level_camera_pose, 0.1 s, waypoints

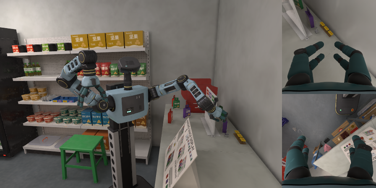R -255 239 816, 0 100 0, 81 0 59, 112, tips 19 -66 131, 19 66 131, -19 66 131, -19 -66 131. L 513 446 1024, 68 63 38, 60 -18 -78, 25, tips 19 21 131, 19 -20 131, -19 -20 131, -19 21 131. Base. Camera 701, -1 25 97, 100 4 0
R436560454500600500581500559112t500500500i500500500m500500500r500500500 L628612506568563538560482422025t500500500i500500500m500500500r500500500 B500500500

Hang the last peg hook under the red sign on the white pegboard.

L643625523560564548566494425025i500499500r500499500
